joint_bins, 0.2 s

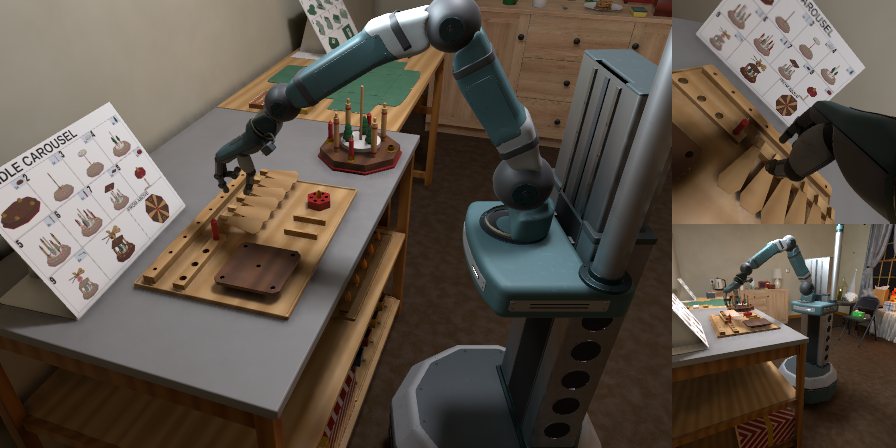R joints 11 24 100 18 0, 655 -106 879, 2 -1 -100, 98 -19 2, 19, tips 15 23 124, 15 71 126, 7 43 74. Torso joints 474. Base. Camera 423 937 1486, 1 -83 -56, -100 -1 -1

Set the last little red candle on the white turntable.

115 142 108 135 127 49 128 128 128 128 128 128 128 128 128 128 128 128 128
